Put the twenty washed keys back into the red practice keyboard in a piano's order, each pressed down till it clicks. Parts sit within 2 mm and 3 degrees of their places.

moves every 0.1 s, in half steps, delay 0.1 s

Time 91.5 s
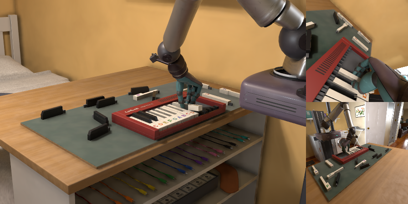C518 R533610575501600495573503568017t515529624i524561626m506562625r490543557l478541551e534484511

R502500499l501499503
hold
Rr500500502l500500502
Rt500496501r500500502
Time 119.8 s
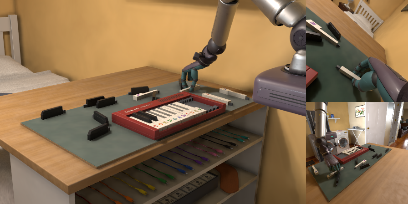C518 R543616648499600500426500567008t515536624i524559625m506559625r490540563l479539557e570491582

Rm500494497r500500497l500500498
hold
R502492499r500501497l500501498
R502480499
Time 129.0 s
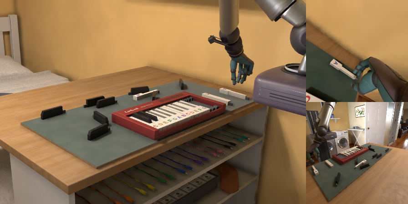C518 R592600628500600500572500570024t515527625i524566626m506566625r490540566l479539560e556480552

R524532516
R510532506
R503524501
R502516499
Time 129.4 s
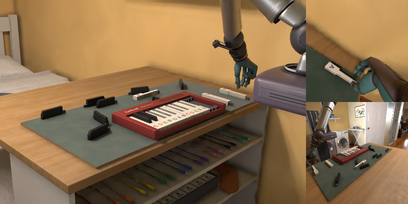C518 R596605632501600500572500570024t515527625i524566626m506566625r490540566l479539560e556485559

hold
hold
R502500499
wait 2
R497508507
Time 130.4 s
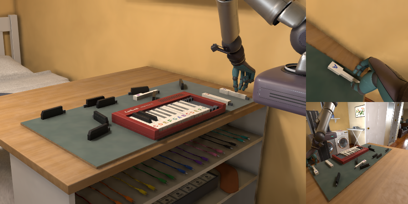C518 R595610634499600500572501569024t515527625i524566626m506566625r490540566l479539560e554489562

R496528505t500506500i500493500m500495500
R499520503
R500512500i500493500
R502506499t500505500i500493499m500495500
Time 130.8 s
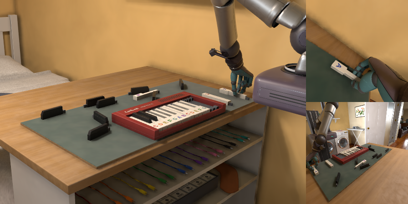C518 R594615635499600500573501569014t515532625i524560626m506562625r490540566l479539560e552493565

Rt500505500i500493499m500495500
Rt500500499i500498499m500495500
Rt500502499i499497499m501500500
Rt500508498i499496499m500498499r500500499l500500499
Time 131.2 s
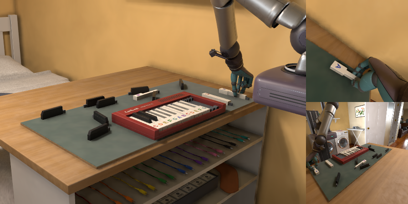C518 R594615635499600500573501569010t515533625i524557626m506558626r490540566l479539560e552494565

Rt501514496i499494498m500497498r500500497l501500497
Rt501516495i498492497m499495497
Rr500500497l501501497
Rm500494497r500500497l501501497
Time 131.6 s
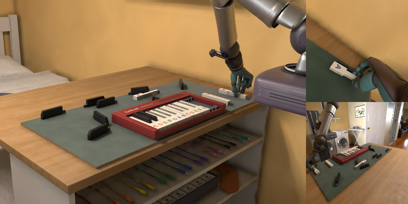C518 R594615635499600500573501569008t515535624i524557626m506558625r490540563l479539557e552494565

Rt502514496
R502494499r500500497l500500498
R502482499r500500497l500500498
R502458499
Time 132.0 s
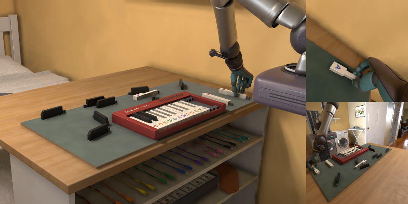C518 R594615635499600500573501569008t514535625i524557626m507558625r490540560l479540554e552494565

R502426499500498500500r500501497l500501498e533436473
R496414493500488500500e538424463
R487424487500476500500e537428457
R477448477500456500500t503514495r499501499l500501499
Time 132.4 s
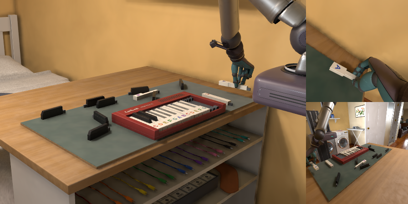C518 R593604634499600500570501571008t514535625i524557626m507558625r490541557l479541552e556485561

R463472466500432500500
R453488456500414500500
R446496448500402500500r500502499
R443498443501396502500e500488477
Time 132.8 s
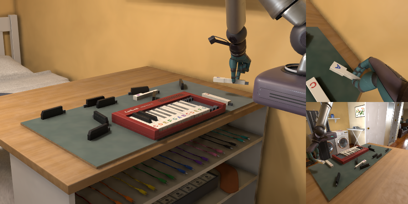C518 R587599629500600499537500593008t515535624i524557626m507558625r490542556l478542551e560477554

R440500443501392502500
R439500441501390502500
R440500443500390500500
R442500442498390501500
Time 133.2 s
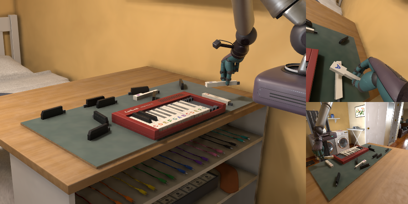C518 R576599619501600500475500597008t515535624i524557626m507558625r490543556l478542551e560475550

R443498443499390503500e518496526
R443498443499390503500e513502525
R441498444499392503500e504508523
R441500444498392501500e501510521
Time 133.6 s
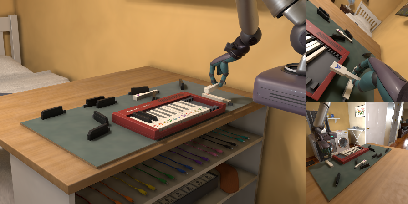C518 R566599610501600501422500563008t515535624i524557626m507558625r490543556l478542551e563474554

R441500444498390501500e494512517
R442500446498390501500e488516512
R442500446498390501500
R442500446498392501500
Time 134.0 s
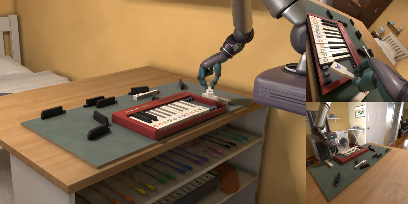C518 R556599600500600500400500504008t515535624i524557626m507558625r490543556l478542551e562476556

R446498448498396501500
R451500453500406500500
R458502460500420500500
R467510468500438500500
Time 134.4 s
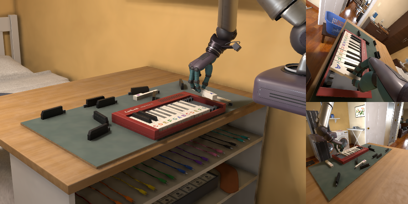C518 R547599592500600500415500448008t515535624i524557626m507558625r490543556l478542551e559479555

R478520478498458501500
R488528488498476501500
R494530494498488501500
R499526498
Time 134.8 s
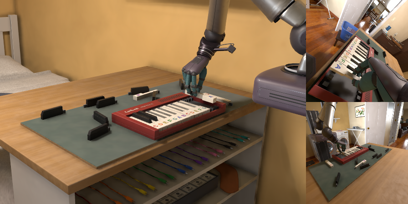C518 R543602588500600500430500429008t515535624i524557626m507558625r490543556l478542551e555483555

R502518499
R503510501
hold
Rt503514496
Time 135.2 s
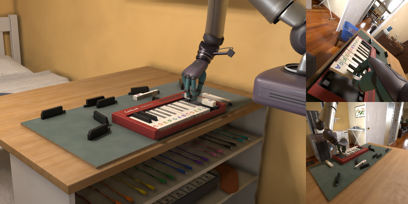C518 R542606588500600499431500428008t515535624i524557626m507558625r490543556l478542551e554485557

R502500499
hold
hold
R501500502498506501500
R498500504497510499500
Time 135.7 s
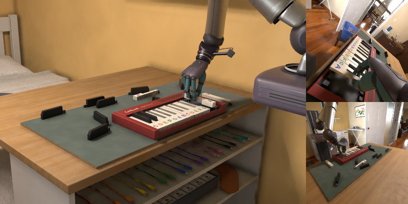C518 R542606588500600500431500428008t515535625i524557626m507558625r490543556l478542551e554486557

R499500505496512500500
R498500504497510499500
R499502503495506496500
R499506503494502494500
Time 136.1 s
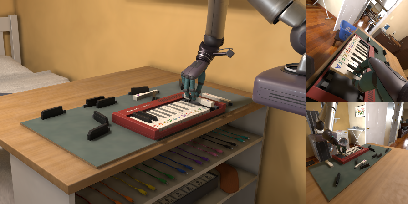C518 R542606588500600498427498432008t515535625i524557626m507558625r490543556l478542551e554486558

R499510503491500493500
R501514502491500493500
R501514502
R502512499499500498500
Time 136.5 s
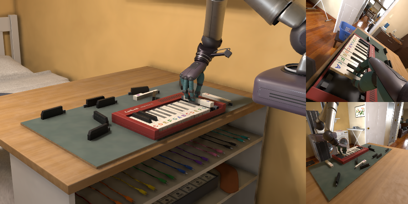C518 R541608589504600493426498433008t515535625i524557626m507558625r490543556l478542551e552489559

R502508499503500501500
R502504499t502510497i499494498m499495498
Rt501503499i500498499m500498499
Rt500499500i500501500m500501500
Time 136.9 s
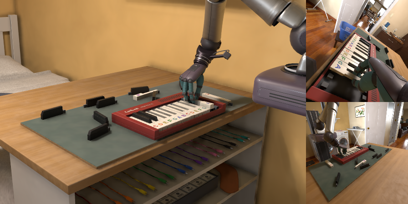C518 R541609589504600493426499433008t515535625i524557626m507558625r490543556l478542551e552490560

Rt500497500i500503500m500503500
Rt500495500i500505500m500505500
Ri500507499m500506500r500498504l500499501
Rt500498500i500504500m500507501r500499503l501498505
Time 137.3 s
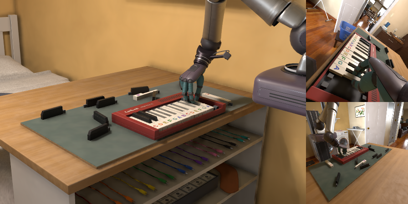C518 R541610589504600494426499433014t515532625i524560626m506560624r490543556l478542551e552490559

Ri500503500m500506501r500498507l500499504
R502500499i500502501m500506502r500499504l500499503
Rl500500502
Rm500506502r500500502
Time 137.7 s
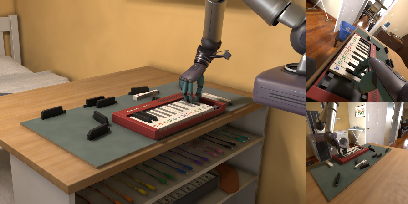C518 R542609589504600494426499433019t515529625i524563625m506564624r490541562l478540555e552490560

Ri500502500r500500502l501500502
Rm500506502r500500502
Rr500500502l500500502
Ri500502500m500506502
R500500496501498502500r500499501
R497496495502496503500m500507503l501500501
R494494490506492506500
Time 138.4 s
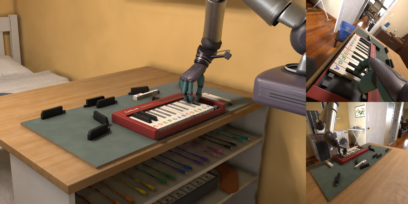C518 R542609589504600494426499433020t515529625i524564625m506564624r490541566l478540559e552490560

R489494486510488508500i500501501
R489496486511488507500
R494498490508492505500m500507502
R501496495t500506500i500495500m500497501
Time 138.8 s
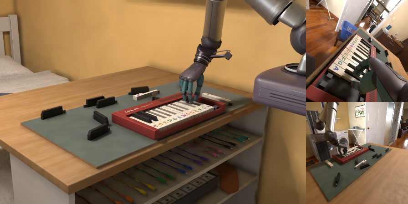C518 R540608588500600499430499429020t515529625i523564625m506565625r490540566l479540559e552488558

R511488498i500494500m500494500
R522486501t500506500i500494500
R529488501t500506500i500494500m500493499
R527496502t500505500i500494500m500494500
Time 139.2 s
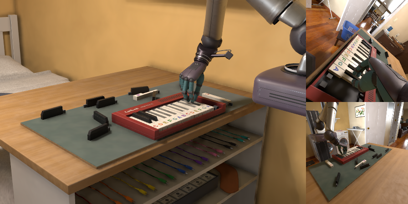C518 R541607587499600500431500428011t515535625i524559626m506562626r490540566l479540559e553486557

R520504502t500505500i500493500m500494500
R512512500t500505499m500494499
R506522499t500502499i500497499m500498499
R502526496t500506498i499496498m500497498l500500499
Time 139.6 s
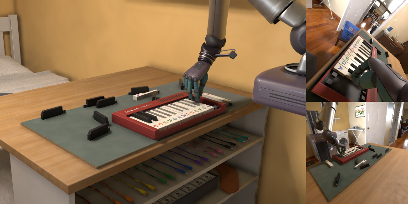C518 R544607588499600500431500428000t515541625i524552626m506554626r490540566l479540559e554486558

R501530497t501510497i499494498m500496498r500500497l500500498e484526508
R502532499i499496499l500500497
Rt501505499i500499500m500499500r500500497
Rt502507498m500499500r500500497l500500498
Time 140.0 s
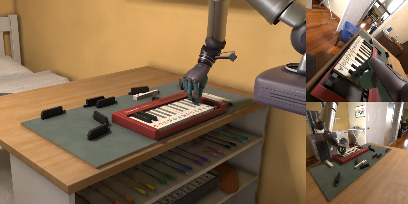C518 R544609587499600499431499428000t514542624i523547625m506552624r490540564l479540557e552488558

R505530504t503512496i499498499m500497499l500500498
Rt503515495m500496498r500500497l500501498
Rr500500497l501501498
R505528504i499497499l501501498
R505516504r500501498l500501498
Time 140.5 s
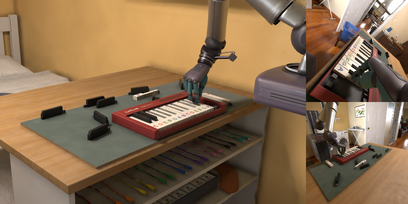C518 R544609586499600499431498428000t513542625i523547624m506551624r490540560l479541554e552488558

R504500507501502497500t503514495
R499470510502506499500t503507497i500503500m500501499r500500501l500500501
R490442515500514500500t502495499i501510500m500508500r500500504l500500503
R472436531500530500500t501487500i501513501m500512501l500499503
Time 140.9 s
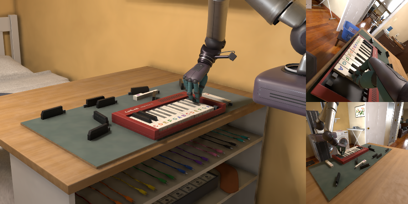C518 R544608587500600500430500428000t514543624i523549625m507552624r490540558l478541553e553487558

R454452551500552500500t501486501i501513501m500511502r500500506l500499503
R430476577500576500500i500509500m500507501r500501504l500500503
R413490596500594500500l500500502
R401496608501604502500r500500502l500500502
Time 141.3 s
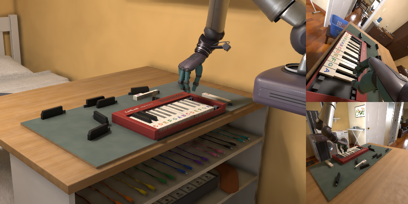C518 R537600595500600500414500449018t515530624i524563626m507564625r490540564l478540557e555482555

R397496613501610502500
R396498614501612502500l500499501
R397498613501612502500l501499501
R405502603503602501500e455546471
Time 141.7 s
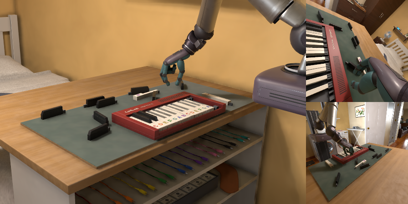C518 R520599614500600499400501508021t515529624i524565625m507565625r490540566l478540559e552485553

R416506590503588501500
R438518565503566501500
R460526542504544502500
R480532521
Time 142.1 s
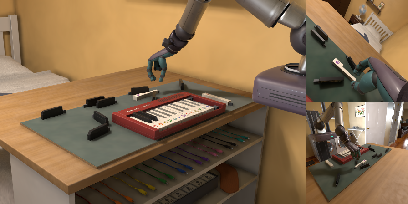C518 R505601629500600499418501557021t515529624i524565625m507565625r490540566l479539559e545493550

R493532511503510501500
R500526504
R501516502
hold
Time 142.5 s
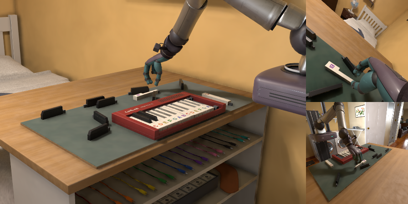C518 R502606632500600500424500565021t515529624i524565625m507565625r490540566l479539559e542498550

R502502499
hold
hold
R499508494
R493518488
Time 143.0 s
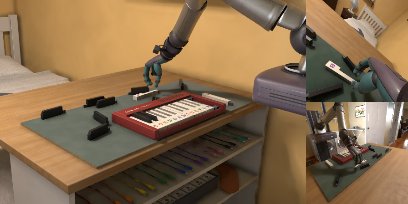C518 R502607632500600500424500565021t515529624i524565625m507565625r490540566l479539559e542499551

R492530486
R493534488
R497534490
R499528494t500505500i500496500m500495500
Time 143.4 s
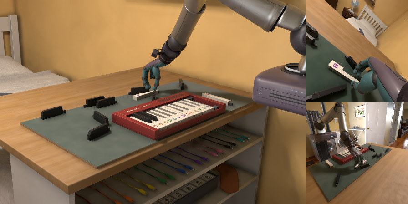C518 R501611630500600500424500565021t515529624i524565625m507565625r490540566l479539559e541501551

R501520497
R503512501t500505500i500496500m500495500
Rt500505500i500495500m500495500
Rt499505500m500495500
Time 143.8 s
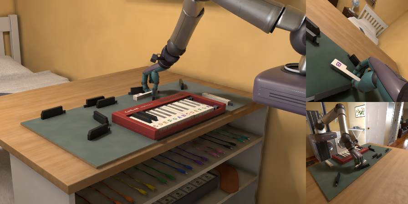C518 R500615629500600500424500565012t516533625i524561625m507560625r490540566l479539559e540504551

Rt499500500i500495500m499500500
Rt500504499i500499500m500498499
Rt501509497i499497499m500496498r500500498l500500499
Rt501514495i499495498m500493497r500500497l500500497
